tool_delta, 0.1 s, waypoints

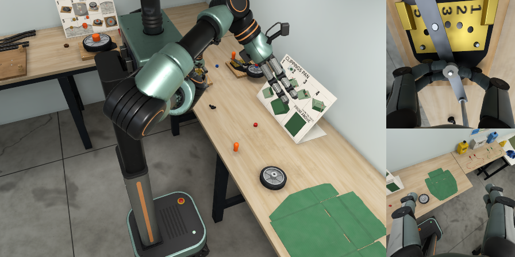R 230 462 618, 64 73 -22, -12 -19 -97, 126, tips 0 -75 146, 12 74 147, -12 74 147. L 22 1137 1565, -2 100 0, 96 2 27, 19, tips 0 20 130, 12 -15 131, -12 -16 131. Base. Camera 2032, 0 71 70, 100 0 0

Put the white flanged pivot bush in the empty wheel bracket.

R500500500 L500500500500500500514t500509500i500490499m500490499 B500500500
